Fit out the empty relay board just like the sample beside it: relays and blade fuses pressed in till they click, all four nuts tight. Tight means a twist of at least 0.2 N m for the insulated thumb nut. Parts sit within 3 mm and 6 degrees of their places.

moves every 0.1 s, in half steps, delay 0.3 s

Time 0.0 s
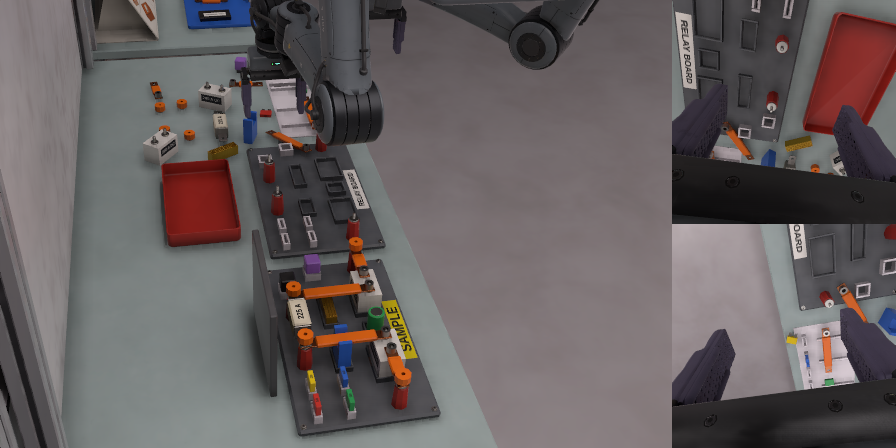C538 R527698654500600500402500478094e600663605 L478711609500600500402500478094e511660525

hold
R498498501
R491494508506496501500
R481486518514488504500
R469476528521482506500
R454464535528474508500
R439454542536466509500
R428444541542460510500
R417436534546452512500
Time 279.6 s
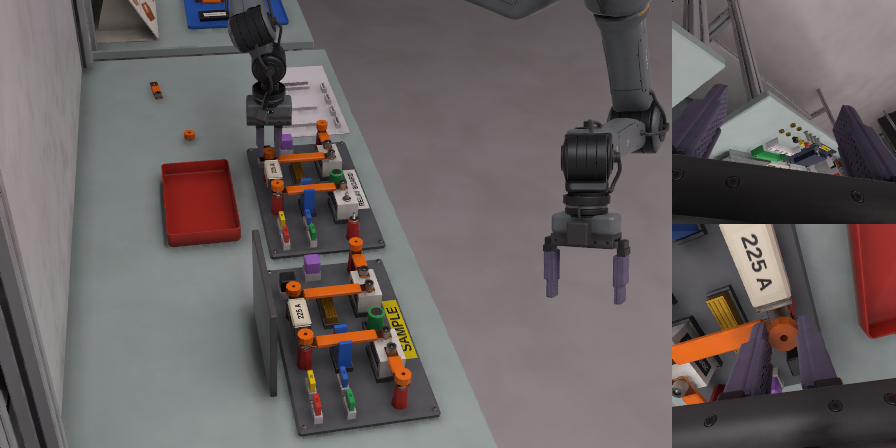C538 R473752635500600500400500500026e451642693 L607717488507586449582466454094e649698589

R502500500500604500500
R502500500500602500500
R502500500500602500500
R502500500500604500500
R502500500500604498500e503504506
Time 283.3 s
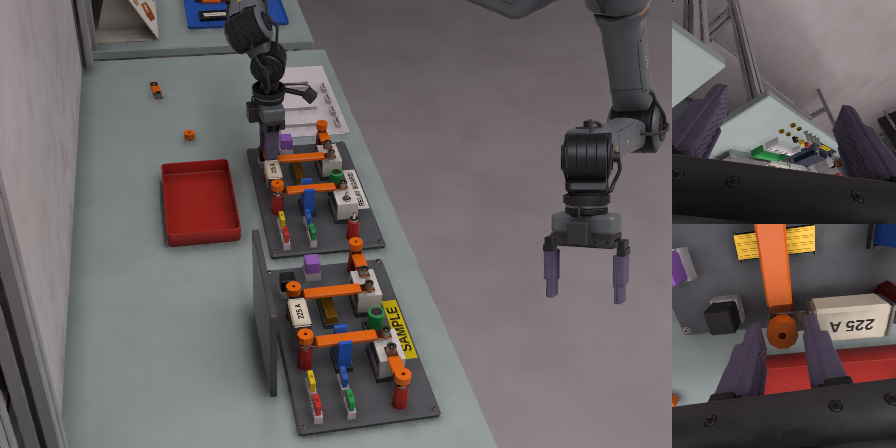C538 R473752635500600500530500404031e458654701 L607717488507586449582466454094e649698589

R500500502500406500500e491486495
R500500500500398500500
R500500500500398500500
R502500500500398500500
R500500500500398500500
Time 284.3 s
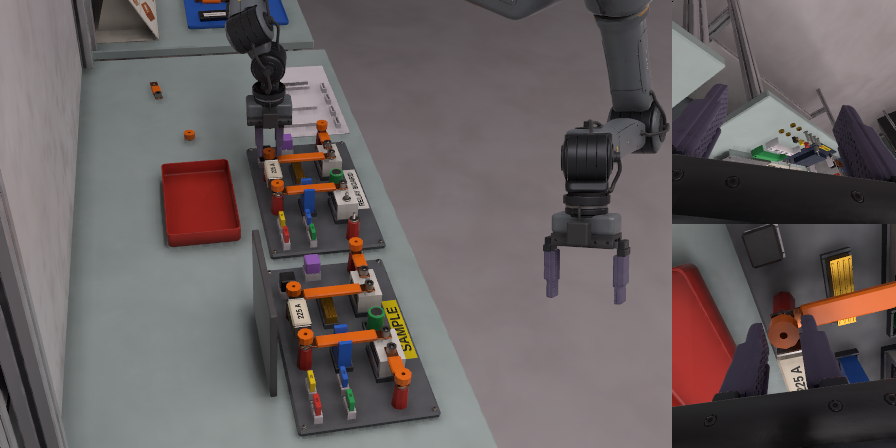C538 R473752635500600500594500533031e455650699 L607717488507586449582466454094e649698588

R500498500500398500500
R500500500500398500500e493486491
R500500500500398500500
R500500500500398500500
R500500500500396500500
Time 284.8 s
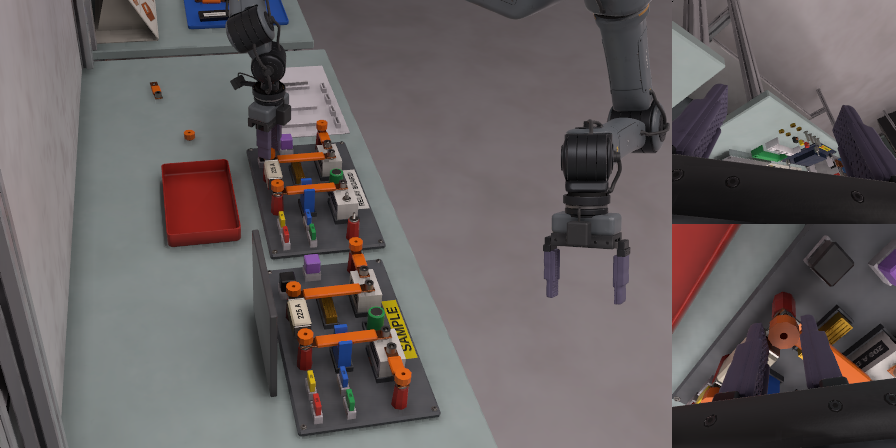C538 R473752635500600500535500594031e454648698 L607717488507586449582466454094e649698589

R500500500500396500500
R500500500498398500500e495486491
R500500500498398500500
R498498500500396500500
R500500500500396500500
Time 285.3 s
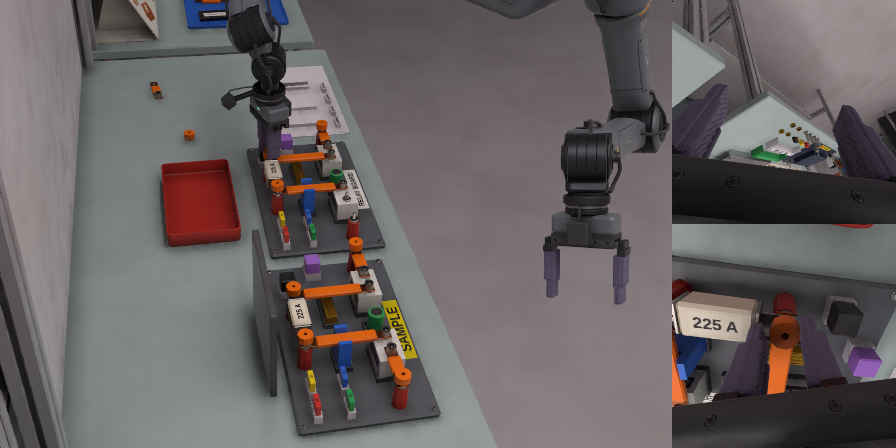C538 R473752635500600500434500575031e453644695 L607717488507586449582466454094e649698589

R500500500500398500500
R500500500500398500500
R500500500500398500500e494486487
R500500500500398500500
R500500500500396500500
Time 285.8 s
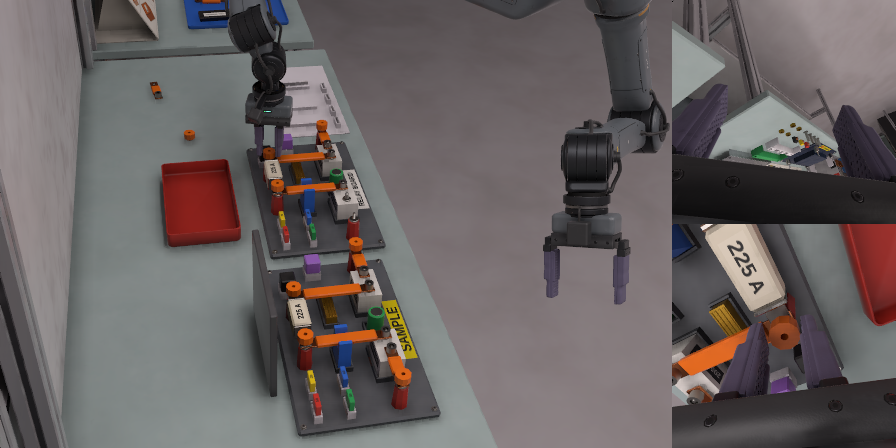C538 R473752635500600500400500496031e452642694 L607717488507586449582466454094e649698589

R500500500500396500500
R500500500500422500500
R500500500500462500500
hold
hold
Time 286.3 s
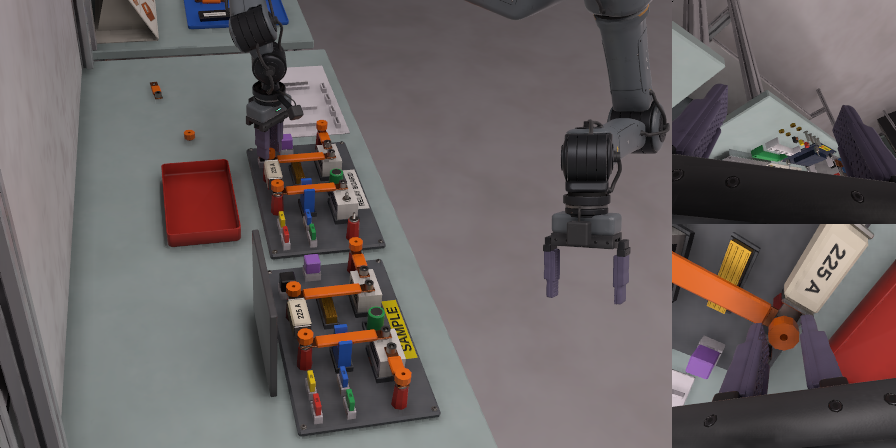C538 R473752635500600500446500416031e450639691 L607717488507586449582466454094e649698588

hold
hold
hold
R500502500
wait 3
R500500500500500500469
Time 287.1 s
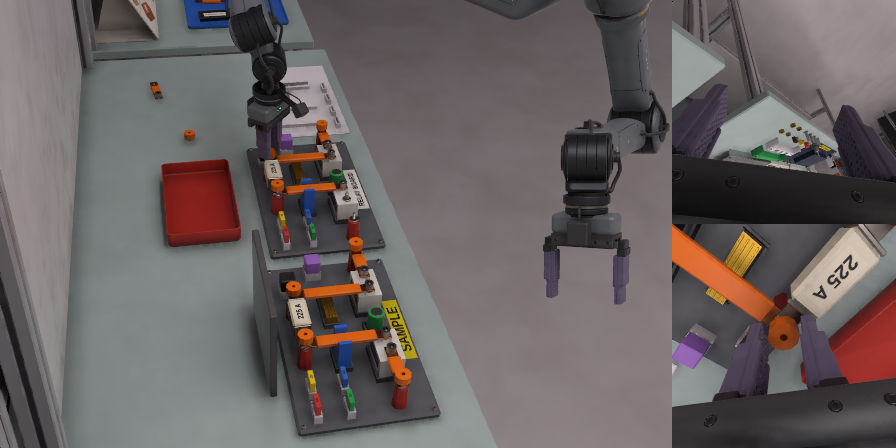C538 R473752635500600500454500411031e450639690 L607717488507586449582466454094e649698588

hold
hold
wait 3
R500500500500524500500
R500500500500566500500
R500500500500594500500e503506506
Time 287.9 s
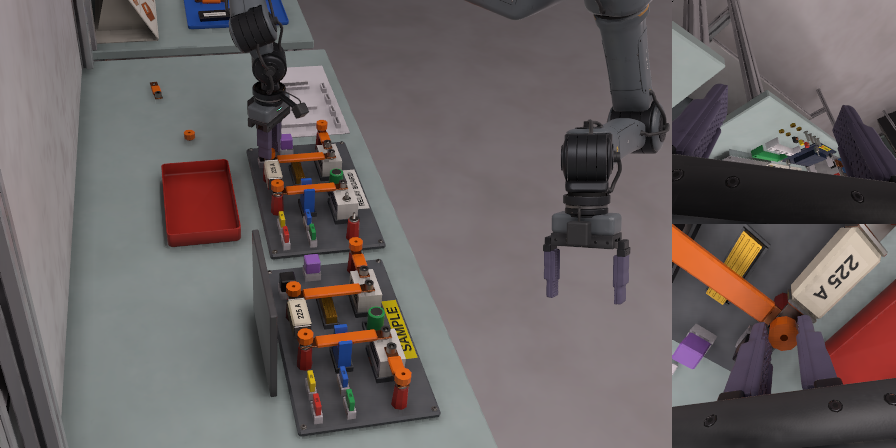C538 R473752635500600500454500411026e450639690 L607717488507586449582466454094e649698588

R500500500500602500500
R500500500500602500500
R500500500500602500500
R500500500500602500500
R500500500500602500500
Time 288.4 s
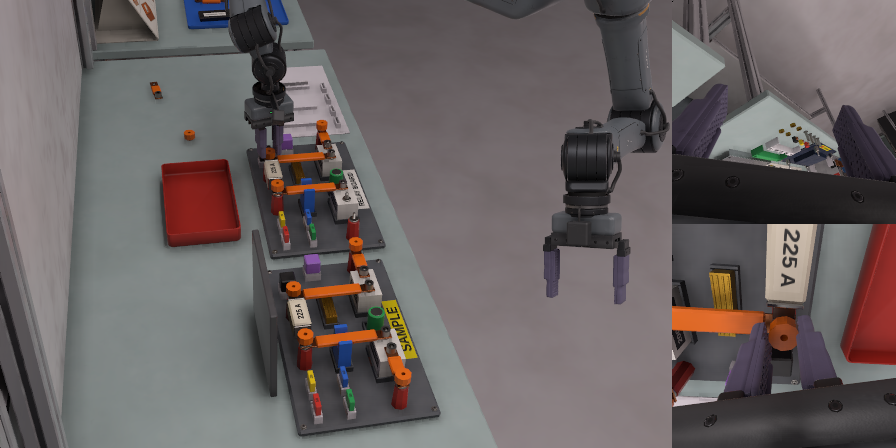C538 R473752635500600500407500464026e451640692 L607717488507586449582466454094e649698589

R500500500500604500500e503508506
R500500500500604500500
R502500500500602500500
R502500500500602500500
R502500500500604500500
